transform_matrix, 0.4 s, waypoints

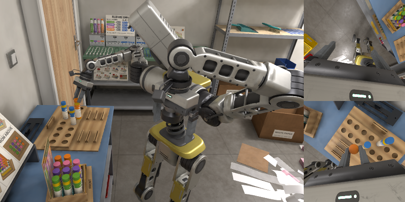R 249 -520 209, 49 7 -87, 14 -99 0, 27. L 320 245 493, 0 0 -100, 0 -100 0, 110. Base. Camera 719 570 865, -61 -62 -50, -74 67 6
right matrix: 0.857 0.142 0.495 0.249 0.126 -0.990 0.067 -0.520 0.499 0.005 -0.867 0.209; gripper: 0.027
left matrix: 1.000 0.001 0.001 0.320 0.001 -1.000 0.001 0.245 0.001 -0.001 -1.000 0.493; gripper: 0.110
base: 0.000 0.000 0.000

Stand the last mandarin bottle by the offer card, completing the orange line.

right matrix: 0.849 0.206 0.487 0.347 0.181 -0.979 0.097 -0.406 0.497 0.006 -0.868 0.218; gripper: 0.023
left matrix: 1.000 0.001 0.000 0.320 0.001 -1.000 0.000 0.246 0.000 0.000 -1.000 0.493
